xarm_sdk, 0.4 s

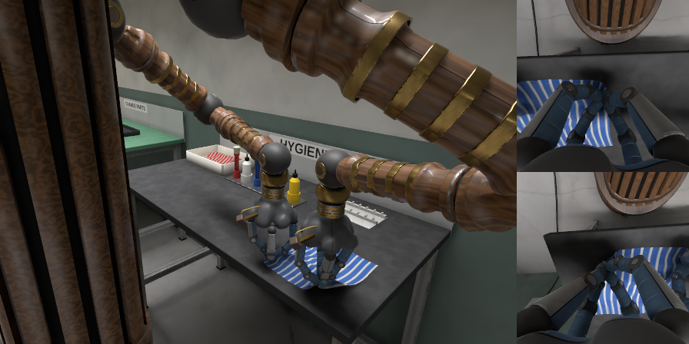R 355 -260 39, 0 0 -100, 75 66 0, 0, tips 0 0 179, 16 4 174, 3 10 169, -8 9 183. L 365 -78 17, 0 0 -100, -68 73 0, 0, tips 0 4 175, 13 0 169, 0 -14 170, -14 -4 176. Base. Camera -197 -595 529, 66 68 -33, 72 -69 2
right.set_servo_cartesian([355.0, -259.6, 39.4, -179.9, 0.1, 131.2])
right.set_gripper_position(0)
right.move_thumb(0.0, -0.2, 179.2)
right.move_index(16.1, 4.5, 174.4)
right.move_middle(3.2, 10.4, 168.7)
right.move_ring(-8.4, 8.8, 182.7)
left.set_servo_cartesian([364.9, -77.9, 17.4, 180.0, 0.0, -136.9])
left.set_gripper_position(0)
left.move_thumb(0.0, 4.4, 174.8)
left.move_index(12.7, -0.2, 169.4)
left.move_middle(0.4, -13.9, 170.5)
left.move_ring(-14.4, -3.8, 176.0)
base.move(0.0, 0.0, 0.0)

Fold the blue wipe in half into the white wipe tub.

right.set_servo_cartesian([354.8, -257.6, 39.1, -179.9, 0.1, 131.2])
right.move_thumb(0.0, 32.3, 156.3)
right.move_index(-16.3, -0.4, 150.7)
right.move_middle(0.3, -8.3, 155.0)
right.move_ring(42.9, -0.2, 141.5)
left.set_servo_cartesian([365.6, -78.7, 16.6, 180.0, 0.1, -136.9])
left.move_thumb(0.0, -17.7, 157.5)
left.move_index(-7.1, 0.2, 155.3)
left.move_middle(0.1, 8.7, 154.7)
left.move_ring(22.0, 0.2, 148.0)
